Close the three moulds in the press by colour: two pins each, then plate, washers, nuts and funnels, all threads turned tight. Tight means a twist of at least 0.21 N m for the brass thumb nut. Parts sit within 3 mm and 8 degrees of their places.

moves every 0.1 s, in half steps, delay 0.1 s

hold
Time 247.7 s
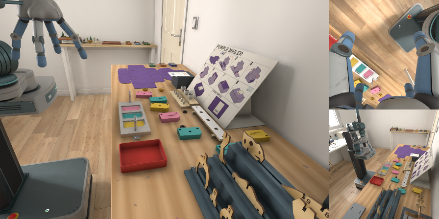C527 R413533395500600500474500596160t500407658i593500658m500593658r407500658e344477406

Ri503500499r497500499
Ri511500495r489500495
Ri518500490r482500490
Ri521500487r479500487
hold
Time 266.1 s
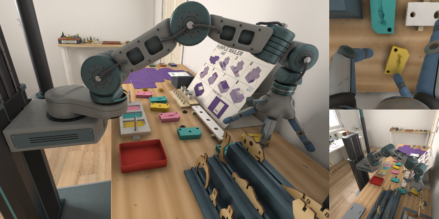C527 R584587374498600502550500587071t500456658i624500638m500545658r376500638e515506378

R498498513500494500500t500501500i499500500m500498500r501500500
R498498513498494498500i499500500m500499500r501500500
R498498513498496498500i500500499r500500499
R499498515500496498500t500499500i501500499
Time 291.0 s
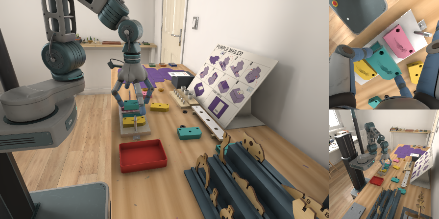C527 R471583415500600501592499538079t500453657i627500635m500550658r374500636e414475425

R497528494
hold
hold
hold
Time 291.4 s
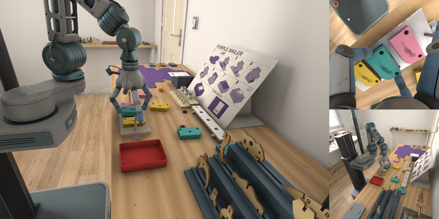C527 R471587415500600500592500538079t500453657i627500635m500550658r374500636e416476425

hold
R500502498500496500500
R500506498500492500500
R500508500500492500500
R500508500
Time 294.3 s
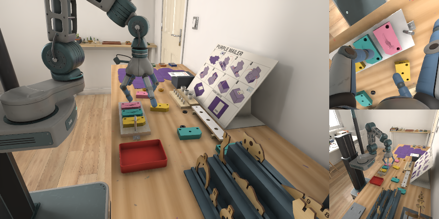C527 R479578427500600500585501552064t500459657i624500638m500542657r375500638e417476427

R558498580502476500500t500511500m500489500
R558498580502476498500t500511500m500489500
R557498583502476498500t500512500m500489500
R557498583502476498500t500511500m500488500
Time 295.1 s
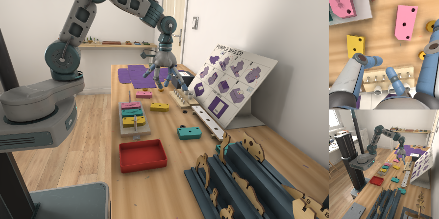C527 R503577462499600499562501578017t500482657i624500638m500518657r376500638e440485439

R556504579502478500500t500501500i500500499m500499500r501500500
R551514572502482500500t500505498i499500501m500492497r502500502
R542522557502488498500t500507496i496500504m500488494r505500505
R525528534502492498500t500511494i493500506m500482490r507500505
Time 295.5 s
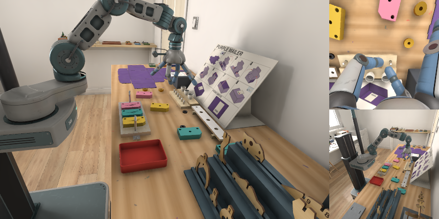C527 R514578479499600499550501587010t500485656i624500638m500515656r377500639e453495447

R511530514t500496502i501500499m500505503r498500498
hold
R500506500
hold
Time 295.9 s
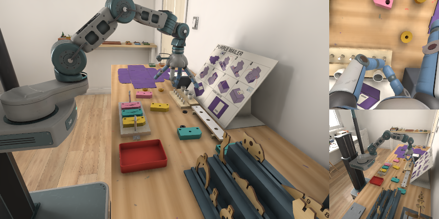C527 R518583483500600500547500589008t500486656i622500640m500513656r378500639e457499449

hold
R500508500
R500516500
R500522500
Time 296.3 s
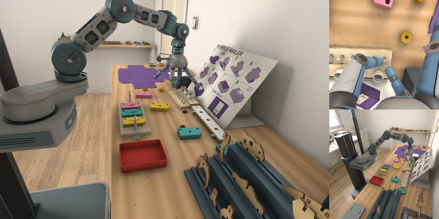C527 R517584483500600500547500588012t500484657i624500638m500516657r376500638e457500449

R500524500
R498522500
R500516500
R500508500
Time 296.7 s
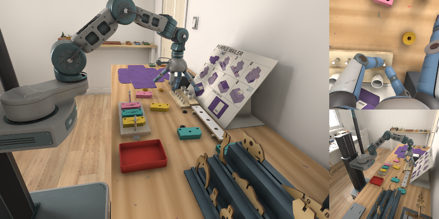C527 R517589484500600500547500588012t500484657i624500638m500516657r376500638e458501450

hold
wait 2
Rt500504500m500495500
hold
Rt500504500m500495500
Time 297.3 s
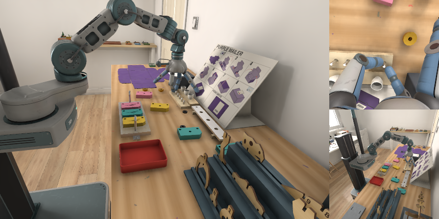C527 R517590484500600500547500588011t500485657i624500638m500515657r376500638e458501450

Rt500504500m500495500
Rt500502499m500496498r501500501
Rt500505497i496500504m500490494r505500504
Rt500509494i493500506m500485490r507500506
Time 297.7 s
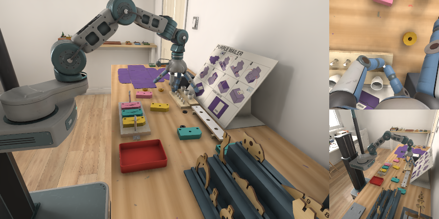C527 R517590484500600500547500588004t500488657i623500639m500511658r377500639e458501450

hold
Rt500510495i493500505m500486492r507500505
Ri493500505r507500505
R498488498i493500505r507500505
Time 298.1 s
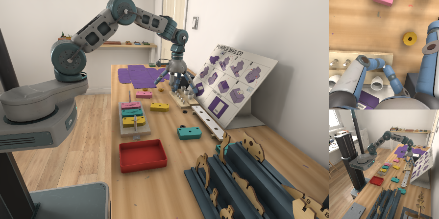C527 R517590484500600500547500588003t500489657i615500646m500511657r385500645e458501450

R497466494i493500505r507500505
R479450478i493500505m500485492r507500505e469470486
R454450450500498500500i493500504r507500504e444448472
R430458424i493500504r507500504e425434460
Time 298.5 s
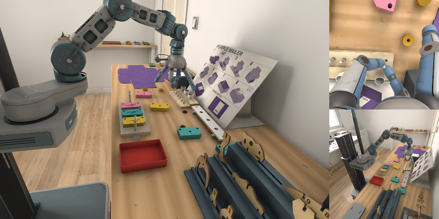C527 R515583480500600500547500589003t500489657i608500651m500511657r392500650e455498449

R419472410500498500500r508500504e418434455
R414482405500498502500i494500503r507500504e414442454
R410486403498498502500
R410488403498498502500
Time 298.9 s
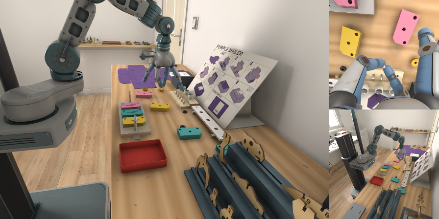C527 R498577462501600501545499589003t500489657i601500654m500511657r400500655e438484439

R412490403498498502500t500509495i497500501r502500501
R417496408498498502500
R425506419
R444520442
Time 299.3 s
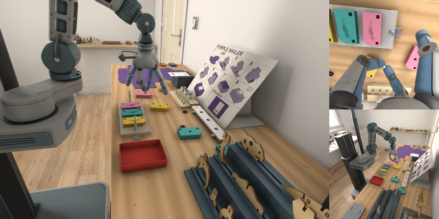C527 R480576442501600501544499590003t500489657i598500656m500511657r402500656e419477431

R469532467
R489530488
R499516496
hold
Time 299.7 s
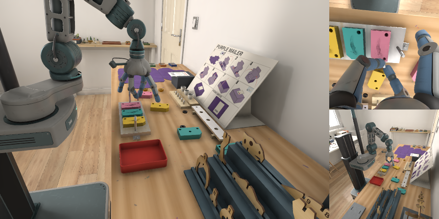C527 R474581436500600501544500590003t500489657i597500656m500511657r403500656e414476429

hold
R500502500
R500506500
R500508500500498500500
R500510500
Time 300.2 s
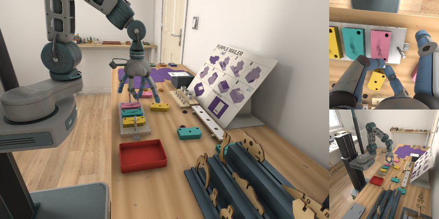C527 R474582436500600500544500590003t500489657i597500656m500511657r403500656e415476429

R500510500
R500510500
R500510500
R500510500
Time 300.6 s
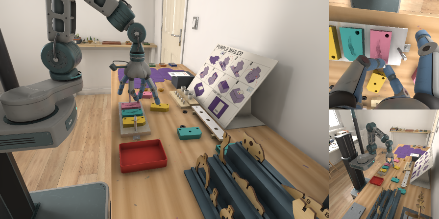C527 R474584436500600500543500590003t500489657i597500656m500511657r403500656e416476429

R500510500
R500510500
R500510500
hold
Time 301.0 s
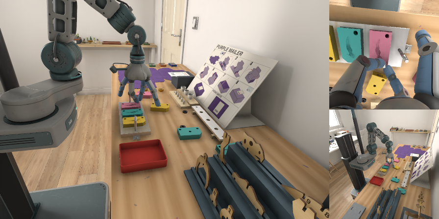C527 R474586436500600500543500590003t500489657i597500656m500511657r403500656e418476429

hold
Rt500506497m500488494
R500498500t500502499m500496498
R500496500t500499500m500501500
R500492500t500497500m500503500
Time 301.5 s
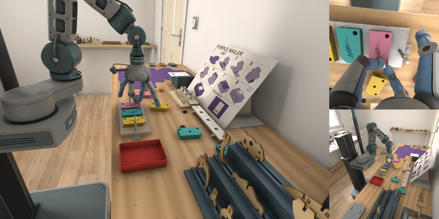C527 R474586436500600500543500590003t500489657i597500656m500511657r403500656e418476429

R500476500500498500500m500503500
R505458503500492500500
R527446521500476500500i506500497m500502500r494500497
R551448543500456500500t500499501i514500492r485500491
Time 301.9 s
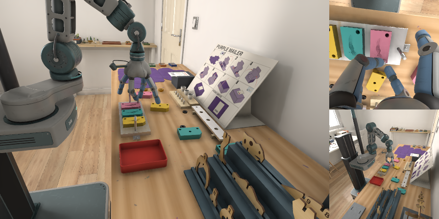C527 R474582437500600500541500591009t500486657i597500656m500514658r403500656e415476429

R569464560500442500500i515500491
R577482569500434500500t500499501i518500488m500501500r485500491
R578494568500432500500t500499500i514500490r488500491
R576500567500430500500i511500492r489500492e573526529
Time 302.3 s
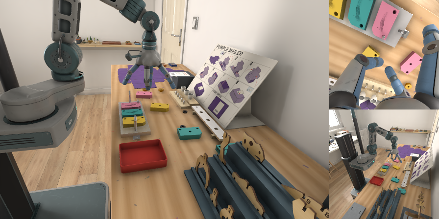C527 R487573448500600500503500600011t500485658i612500647m500515658r389500648e424477431

R574500565502430498500i507500495r492500493
R574502565502430498500
R578506566502432498500i502500498r497500497
R578512566502434500500
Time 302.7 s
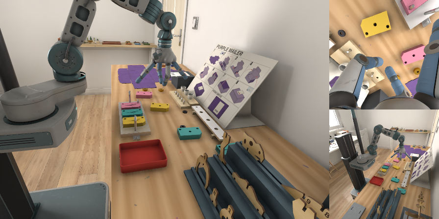C527 R503573462500600500454500589012t500484657i623500639m500516658r378500640e440483437

R571524562502440500500
R559536550502452498500
R534542530502470498500
R514540511502484498500
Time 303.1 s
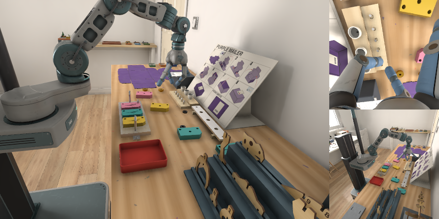C527 R517578475499600500421500561013t500484657i624500638m500516658r376500638e456494443

R504534501
R500530500
R500526500
R500522498
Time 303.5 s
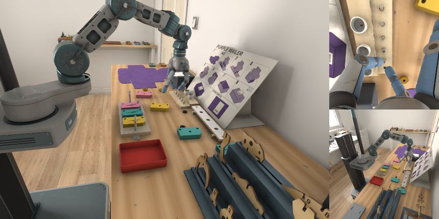C527 R519586476500600500417500555013t500484657i624500638m500516658r376500638e459497444

R502518498
R500514500
R500508500
hold
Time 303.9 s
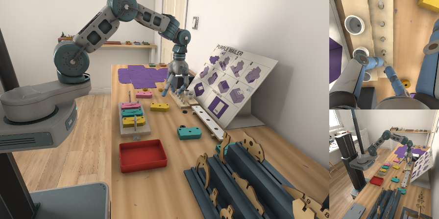C527 R519590476500600500417500555013t500484657i624500638m500516658r376500638e460498445

hold
Rt500505500m500495500
hold
Rt500505500m500495500
Rt500503500
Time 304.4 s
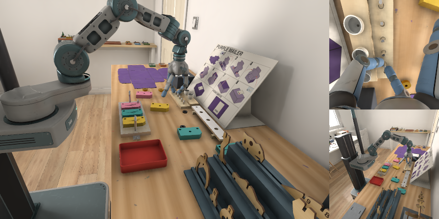C527 R519590476500600500417500555007t500487658i624500638m500513658r376500638e460498445

Rt500504498i499500501m500494497
Rt500507496i496500503m500488493r503500503
Rt500510494i493500506m500484490r507500506
Rr507500506
